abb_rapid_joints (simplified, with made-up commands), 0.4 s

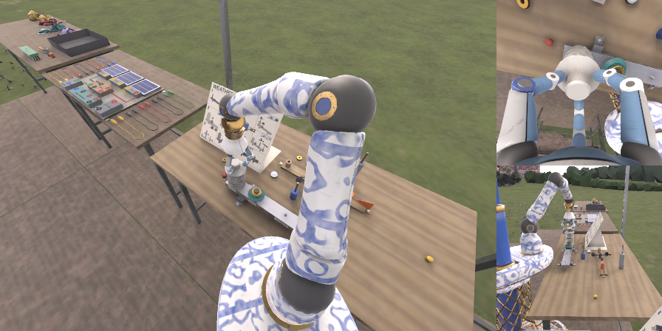R joints 31 31 50 104 -27 58 -172, 498 59 179, 0 1 -100, -93 -37 0, 50, tips 0 -33 147, 28 16 147, -29 16 147. Torso joints 586. Base. Head -14 50. Camera 14 133 756, 62 -16 -77, -25 -97 0
MoveAbsJ [31.0,30.6,50.0,104.3,-26.8,58.1,-172.1], v10, fine, tool0;
g_MoveTo 49.7;
Set_thumb [0.0,-32.7,146.5];
Set_index [28.2,16.1,146.9];
Set_middle [-29.1,16.5,146.5];
Set_torso [586.0];
Set_base [0.0,0.0,0.0];
Set_head [-14.2,50.3];

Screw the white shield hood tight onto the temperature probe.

MoveAbsJ [33.0,31.9,53.1,104.3,-29.0,58.8,-169.2], v40, fine, tool0;
g_MoveTo 38.3;
Set_thumb [0.0,-26.4,146.5];
Set_index [22.1,12.5,146.9];
Set_middle [-24.9,14.4,146.5];
Set_head [-14.1,50.3];
